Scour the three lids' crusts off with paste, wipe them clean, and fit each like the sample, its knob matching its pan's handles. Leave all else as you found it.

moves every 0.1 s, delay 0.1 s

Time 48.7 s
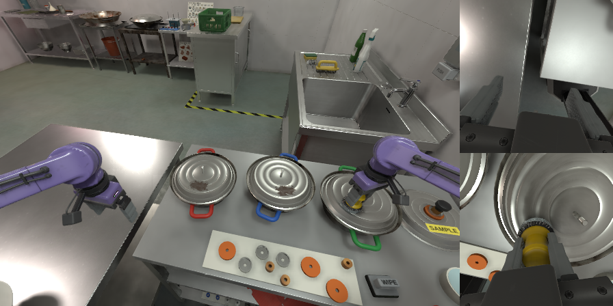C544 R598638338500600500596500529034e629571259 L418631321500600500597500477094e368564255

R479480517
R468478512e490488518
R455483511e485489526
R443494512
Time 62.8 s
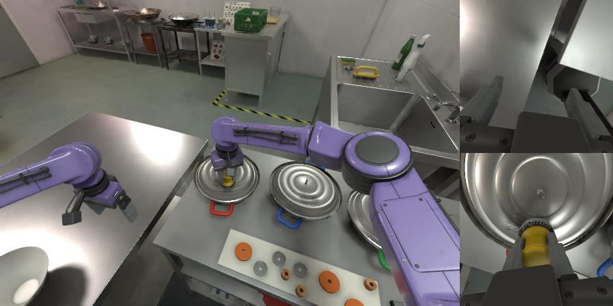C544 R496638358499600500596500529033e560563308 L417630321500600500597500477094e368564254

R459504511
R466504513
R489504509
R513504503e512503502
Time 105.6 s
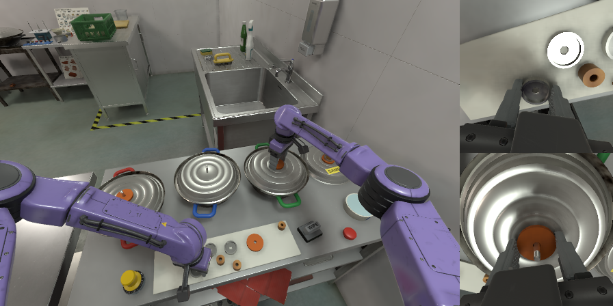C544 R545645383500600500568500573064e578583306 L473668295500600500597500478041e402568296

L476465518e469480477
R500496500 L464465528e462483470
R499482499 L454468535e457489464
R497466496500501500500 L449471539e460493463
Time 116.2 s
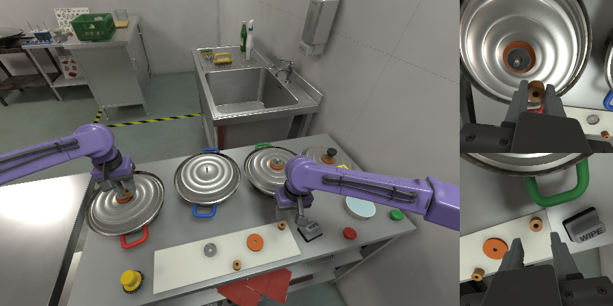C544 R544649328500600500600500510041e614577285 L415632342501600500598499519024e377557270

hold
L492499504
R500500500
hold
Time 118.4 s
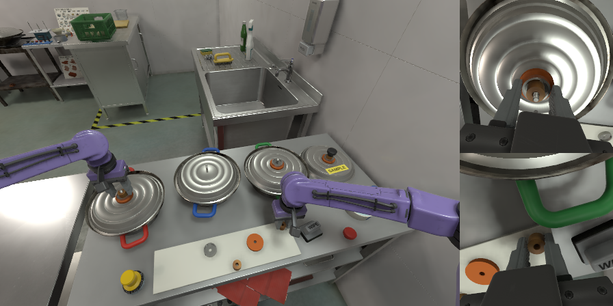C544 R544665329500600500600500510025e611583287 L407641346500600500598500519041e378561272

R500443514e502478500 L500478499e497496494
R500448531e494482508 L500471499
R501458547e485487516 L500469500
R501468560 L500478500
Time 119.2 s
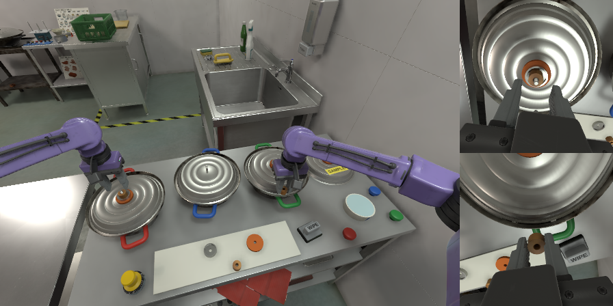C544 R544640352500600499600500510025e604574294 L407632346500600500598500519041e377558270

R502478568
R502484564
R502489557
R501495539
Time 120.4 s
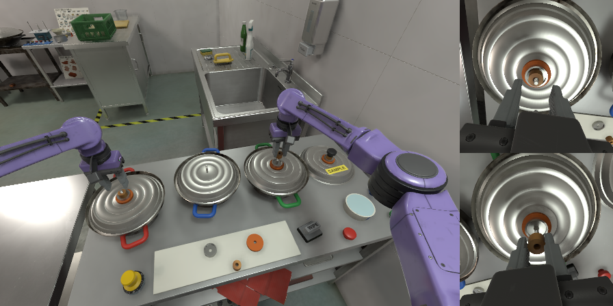C544 R545632383500600500600500510025e579573306 L408631346500600500598500519044e377558270

R502506501e500507500 L558507484e511494512
R501508500 L566510482500500500505e514494516
R501510500 L569512481e518494520
R500513500 L569513481500500500503e522492523
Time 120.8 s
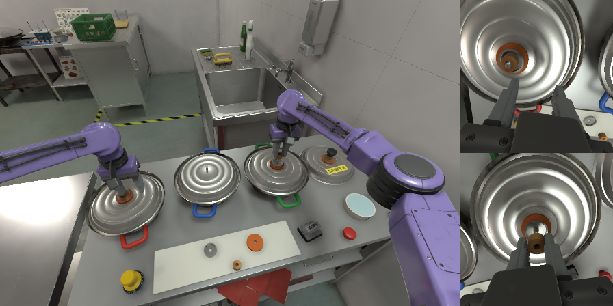C544 R545633383500600500600500510025e579574306 L423633342500600500598500519049e380556273

R500516500 L569514480e526492526
R500517500 L569515480500500499503e530494528
R500517500 L569515480e534494529
R500515500 L570515480500500499503e538494529
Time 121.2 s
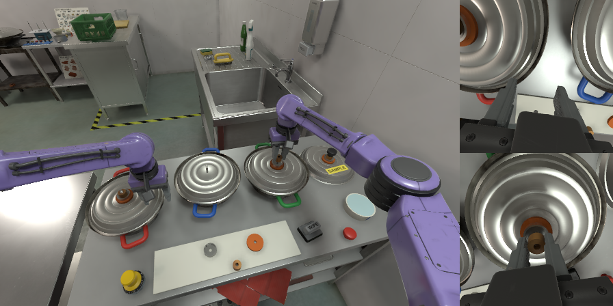C544 R546637383500600500600500510025e579576306 L444637336499600500598501519055e388554281

R500510500 L570515481e542495529
R500505500500501500517 L570515480500500500503e546498529
L569515481e549501528
L569515480500500499503e552503526
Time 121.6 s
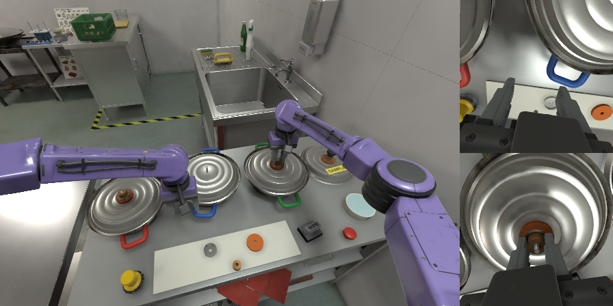C544 R545641383500600500600500509026e578578306 L466642330500600500598500519061e401552290

L569514481e554505523
R504492498 L569516481e557507520
R509478496500501500500 L569517481e559510517
R523471490501505500500 L568520481500500500505e560513514
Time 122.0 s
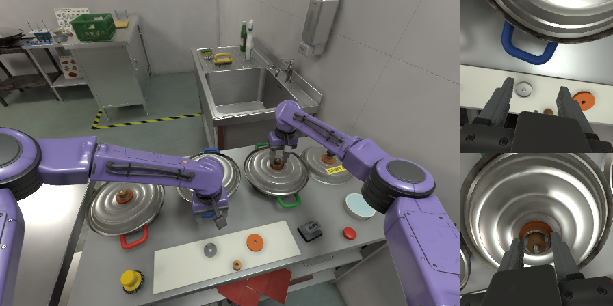C544 R546641383500600499600500509042e578578306 L487647324500600500598500519064e418553298

R540476483501511500503 L567523481e561518511
R555490475500515500500 L563525482e559519507
R564503472500517501500 L558525484e554522504
R567511471499517501500 L544520488501500499500
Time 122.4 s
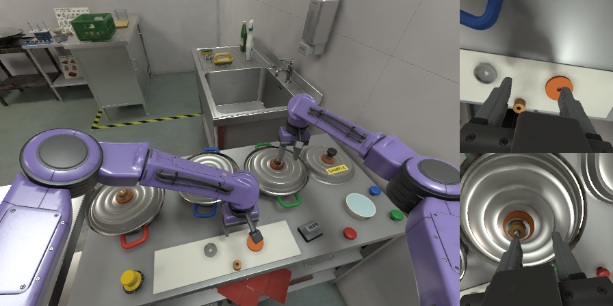C544 R555633379501600501600499500045e590574302 L508653318499600499598501519069e437558302

R567516471499517500500 L527512493
R566517470499517500503e545505465 L511505498501500499503
R565518470499517500500e541506463
R566518470500517500500e539507462
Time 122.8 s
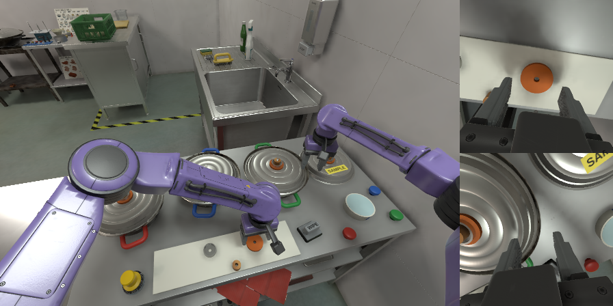C544 R576638370500600500598500482048e606574292 L519659315500600500598500519072e447562302

R567518470500517500500e533507463
R567519470500518500503
R567519470499518500500 L500500500
R566518471499518500500
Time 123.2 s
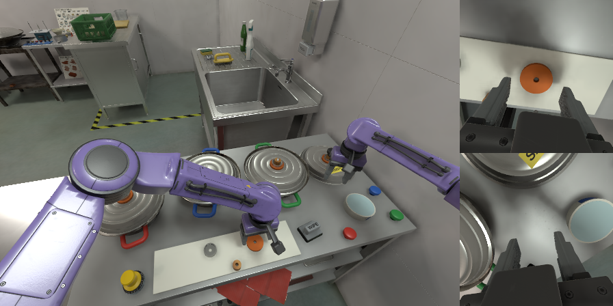C544 R597643361500600500593500464051e617576280 L519659315500600500598500519072e447562302

R566518471500517500500
R566518471500517500503
R567518471500517499500
R567518471500517499500
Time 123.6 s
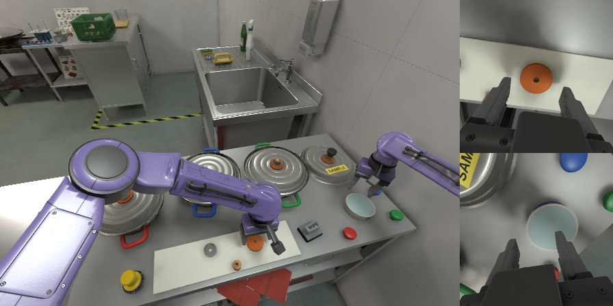C544 R617649352499600500585501447054e624577269 L519659315500600500598500519072e447562302

R566518471500517500500
R563517472500517500500
R558516474500515500500
R545512480500512499503
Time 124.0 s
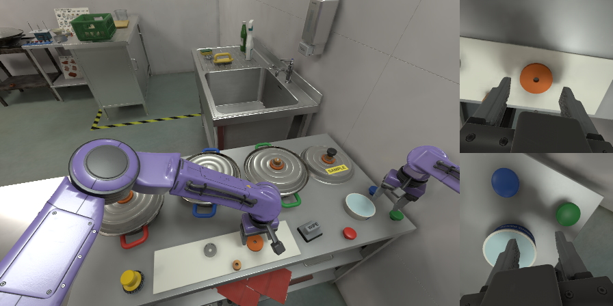C544 R638655343499600500574500432054e627578262 L519659315500600500598500519072e447562302

R527507488
R512503494
hold
hold
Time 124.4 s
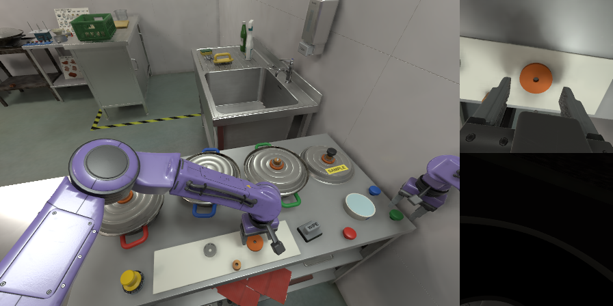C544 R649658338500600500566500425057e628579260 L519659315500600500598500519072e447562302

R500500500500500500500
hold
hold
hold
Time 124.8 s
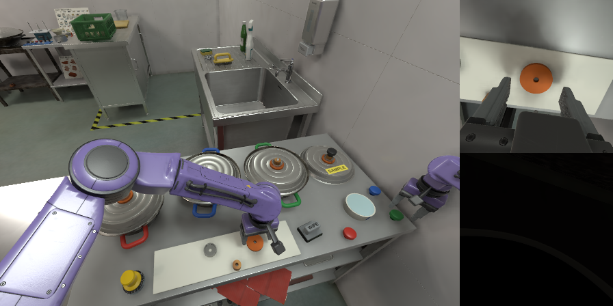C544 R649658337500600500566500425057e628579260 L519659315500600500598500519072e447562302

R499499500
hold
R500505501e498505500 L499506500
R500516501 L499517501
R500524502 L499525501
R500525502 L499526501
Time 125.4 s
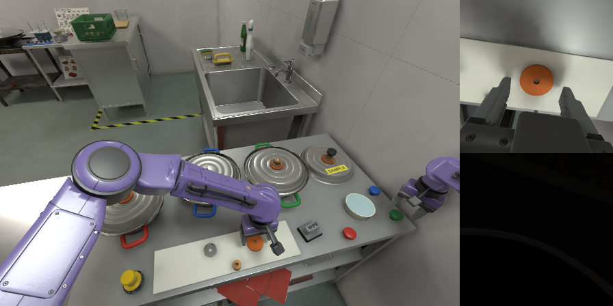C544 R649660338500600500566500425057e628580260 L519661315500600500598500519072e448563303

R500519502 L500520501
R500512500 L499512500
R500506499500500500460 L500506500500500500460
R499502499500500500460 L499502500500500500460
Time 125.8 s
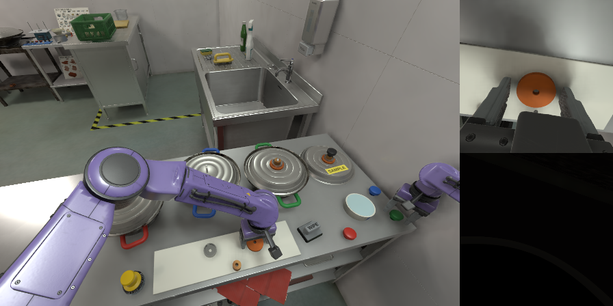C544 R649667338500600500566500425057e627582263 L519668315500600500598500519072e449567303

R499500500500500500460 L500500500500500500460
L500500500500500500490
R497492501500497500500 L498491503500500500490e494499501
R492478503500492500500 L495477507500500500490
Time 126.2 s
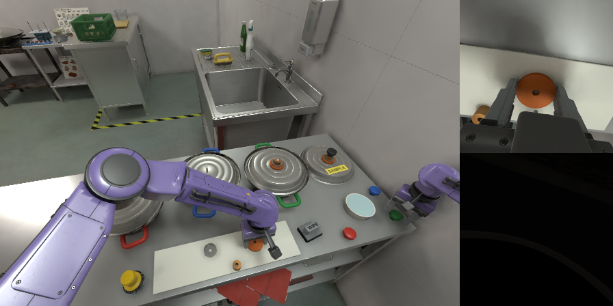C544 R649667338500600500566500425043e627582263 L519668315500600500598500519055e450567303

R484469507500479500490 L488464516
R474467511500462500490 L479459528
R464472514500447500490 L470459539e468482499
R456477518500438500500 L465461547e466488499
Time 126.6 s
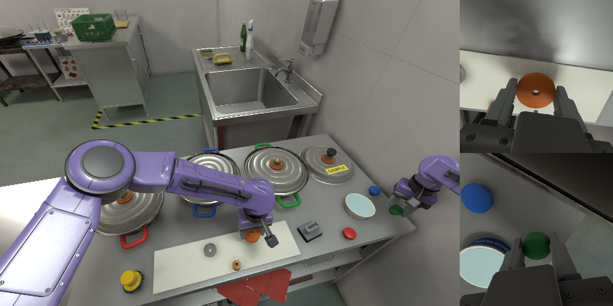C544 R644659340500600500582500443038e627580262 L515658321500600500598500519055e445563303

R450480522500435500500 L463463550e468492499
R447482523500434500500 L462466551
R446483523500434500500 L462467552
R446484522500433500500 L461470553
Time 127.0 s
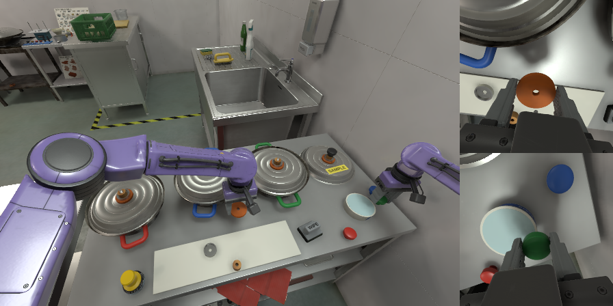C544 R629652347500600500600500510038e626579264 L504646336500600500598500519055e435559303

R447484522500433500500e489501522 L461471553e484501499
R448484522500433500500e488502523 L460473554e488504500
R447484522500433500500e486502524 L460476554e492508501
R448484522500434500500e484501526 L458480555e498510502
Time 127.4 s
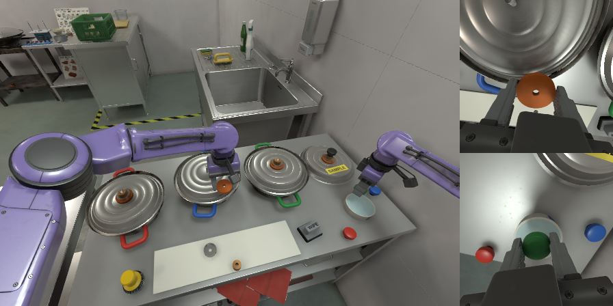C544 R613647354500600500568500573038e623579270 L492637353500600500598500519055e429559302

R448485522500434500500e482500528 L460486553
R448485522500434500500e480501528 L463493549
R448485522500433500500e478500529 L472498538
R448484522500433500500e476501529 L483501523
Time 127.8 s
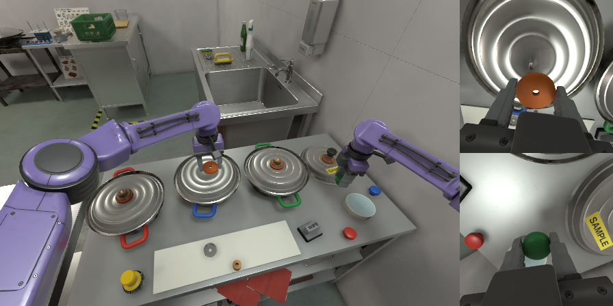C544 R597642361500600500504500600038e618579279 L480633369500600499598500519055e430563303

R448484521500433500500e474503528
R448484522501433500500
R448484521501433500500
R449485522501433500500 L500500500
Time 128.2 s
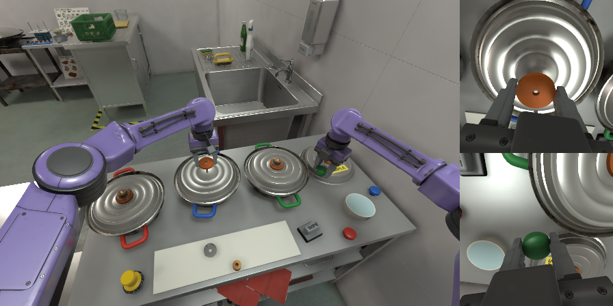C544 R581638368500600500436500577038e610580288 L477633373500600500598500519055e432566304

R448485522500433500500e463504528
R447484523500433500500
R446485523500433500500
R446487522501434500500
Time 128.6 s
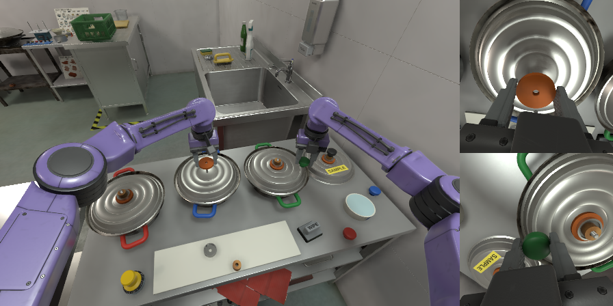C544 R564633375500600500401500516038e599580297 L477633373500600500598500519055e432565304

R449490521501437500500e452504522
R455493518501442500500
R466497514500454500500
R480500508500471500500
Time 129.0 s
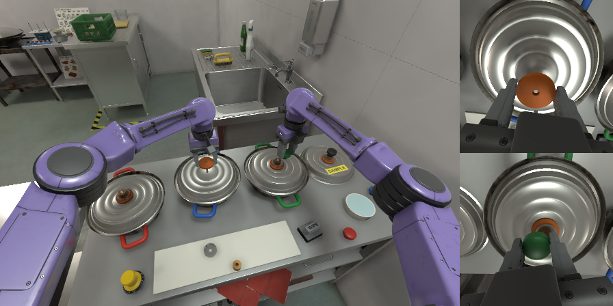C544 R549630381500600500413500451038e585581304 L477633373500600500598500519055e432566304

hold
hold
hold
hold
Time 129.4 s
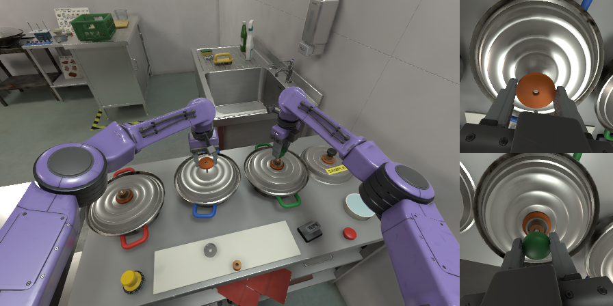C544 R545630383500600500423500436038e579581306 L477633373500600500598500519055e432566304

R499504500 L499501501
R499508499 L499502501
R499511499 L499504501
R500510499 L500506501
R500508500 L500508500
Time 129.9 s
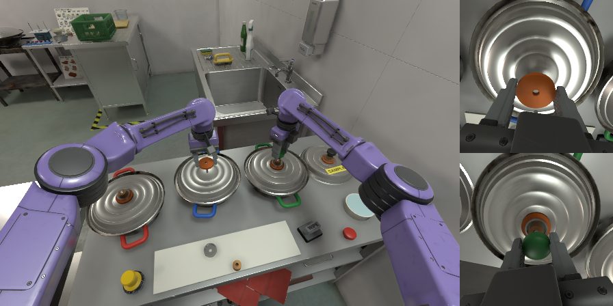C544 R545632383500600500423500436038e579582306 L477634374500600500598500519055e432566304

R500507500500501500500 L500511500
R500506500500508500500 L499517500
R499506500500518500500 L500523500
R500504500500536500500e500500500 L500526500
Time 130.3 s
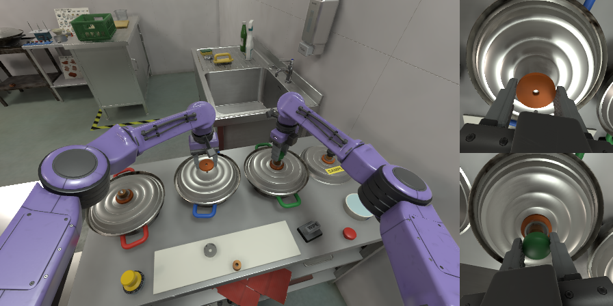C544 R545634383500600500422500437038e579583306 L477637374500600500598500519055e433567304

R500503500500552500500e500498501 L500524500
R500503500500565500500 L500518500
R500503500500571500500 L500511500500500500517
R500503500500573500500e501495500
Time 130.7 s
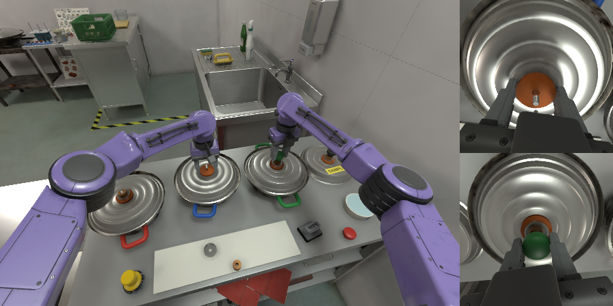C544 R545634383500600500402500478038e579582306 L477644374500600500598500519055e434571305

R500503500500574500500
R500503500500574500500
R500503500500574500500e501495499 L500497501
R500503500500574500500 L500484500
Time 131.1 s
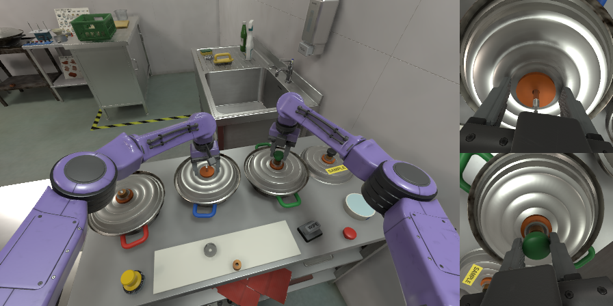C544 R545634383500600500415500553038e579579306 L477645374500600500598500519072e434572305

R500503500500574501500 L501469497
R500503500500574501500e501493500 L502462482e478472495
R500503500500574500500 L503466464500500500496e465467491
R500503500500574500500 L504481447e457468488
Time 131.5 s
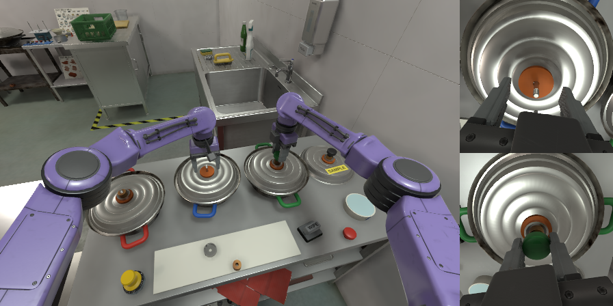C544 R545634383500600500478500598038e579577306 L477639373500600500598500519072e432567304

R500503500500575500500 L505495437e459472486
R500503500500575500500 L506509432e464478486
R500503500500575500500 L506517431499500500496e470484487
R500503499500574500500 L507522431e475489489
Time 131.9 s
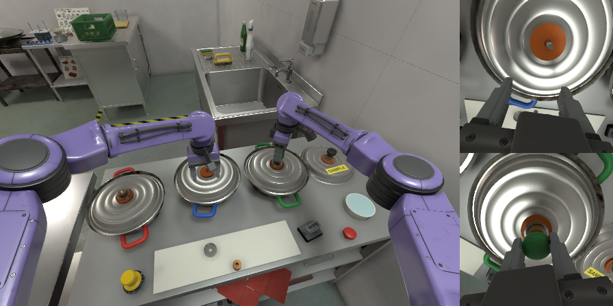C544 R545634383500600500554500584038e579574306 L478634356500600501598500519068e419558300

R500503499500574500500 L507524432e481492491
R500503499500574500500 L507525432e486493493
R500503499500574500500 L506526432499500500496e491495495
R500503499500574500500 L506529435e494497497
